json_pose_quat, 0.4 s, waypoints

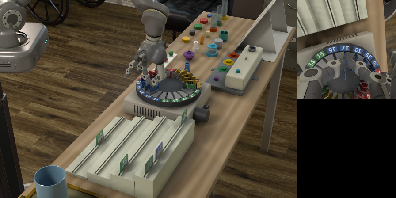R 575 66 165, -6 4 -100, -77 64 7, 0, tips 0 -13 175, 30 100 175, 0 8 178, -30 94 176. Base. Camera 678 -1537 1104, -6 84 -54, 100 7 0
{"arm": {"position": [0.575, 0.066, 0.165], "rotation": [0.017, 0.425, -0.905, -0.032], "gripper": 0.000, "thumb": [0.000, -0.013, 0.175], "index": [0.030, 0.100, 0.175], "middle": [0.000, 0.008, 0.178], "ring": [-0.030, 0.094, 0.176]}, "base": [0.000, 0.000, 0.000]}

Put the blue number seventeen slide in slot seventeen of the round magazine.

{"arm": {"position": [0.575, 0.065, 0.161], "rotation": [0.014, 0.425, -0.904, -0.033], "thumb": [0.000, -0.003, 0.171], "middle": [0.000, -0.008, 0.170]}}
